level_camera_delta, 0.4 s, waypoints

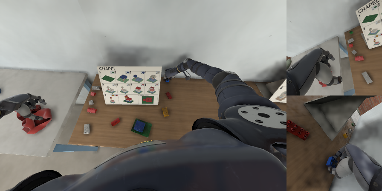R 216 676 554, -3 98 21, -99 0 -15, 14, tips 15 27 124, 15 68 125, 6 43 66, -10 41 58, -21 40 53. L -459 406 157, 1 100 -2, 29 -2 -96, 39, tips 15 -9 125, 15 -84 125, 6 -43 75, -10 -40 66, -21 -39 59. Base. Head -17 60. Camera 705, 0 87 50, 100 0 0

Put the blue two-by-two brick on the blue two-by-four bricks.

R513431453500510500486t501516495i502485495m500502497r499500499l500501498 L500500500t500500499m500500500r500500500l500500500 B500500500 E501500
